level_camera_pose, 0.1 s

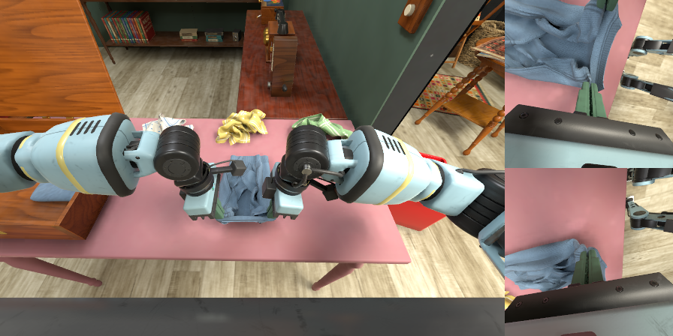R 48 462 224, -21 98 -6, 0 -6 -100, 3. L -82 461 222, 20 98 -5, -2 -5 -100, 2. Base. Head 0 52. Camera 536, 0 79 62, 100 0 0
R512615306479598494500494400003 L480615306520598495498495400002 B500500500 E500500

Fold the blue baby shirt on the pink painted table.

R512612310479598492500492400000 L480612310520598493498494400000
